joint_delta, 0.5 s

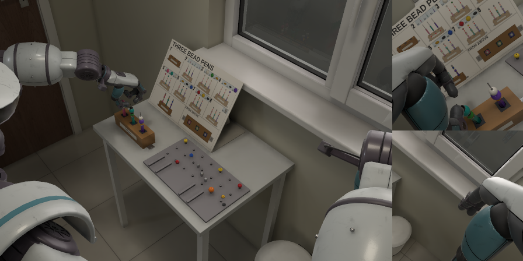R joints 63 103 -20 109 95 -64 16, 595 -582 1175, -1 0 -100, 100 0 -1, 119, tips 21 -14 152, 30 130 154, 6 130 155. L joints 97 67 -80 108 56 -48 35, 755 324 869, 6 -1 -100, -96 27 -6, 6, tips 24 -39 134, 26 -78 135, 9 -54 93. Torso joints 417. Base. Camera -17 -640 1823, 57 47 -67, 64 -77 0

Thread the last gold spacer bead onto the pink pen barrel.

R500500501500500500500500 L534440486500613511330499t500499500i500500500m500500500 B500500500
